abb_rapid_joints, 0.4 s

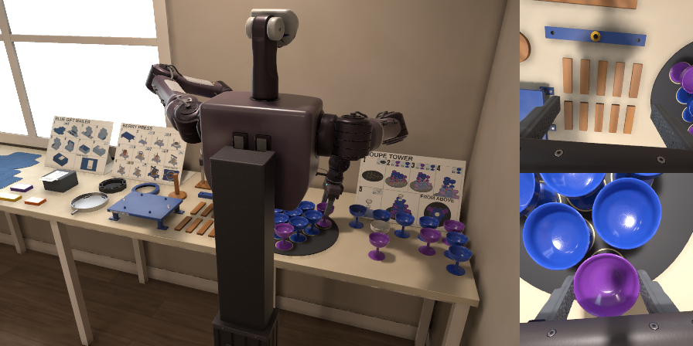R joints 82 22 -116 68 -54 13 -150, 535 -105 87, -7 19 -98, 94 34 0, 72. L joints 115 50 -131 86 -70 17 124, 531 355 265, 0 0 -100, 0 -100 0, 110. Torso joints 916. Base. Camera -888 -314 877, 86 30 -41, 33 -94 -1
T_ROB_R: MoveAbsJ [81.8,21.6,-115.7,67.9,-54.4,13.4,-150.2], vmax, fine, tool0;
T_ROB_R: g_MoveTo 71.7;
T_ROB_L: MoveAbsJ [115.3,49.5,-130.5,85.7,-70.3,17.4,123.5], vmax, fine, tool0;
T_ROB_L: g_MoveTo 110.0;
Set_torso [916.3];
Set_base [0.0,0.0,0.0];

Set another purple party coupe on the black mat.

T_ROB_R: MoveAbsJ [81.1,21.1,-115.9,67.2,-53.9,13.3,-150.4], vmax, fine, tool0;
T_ROB_R: g_MoveTo 86.7;
Set_base [0.1,0.0,0.0];
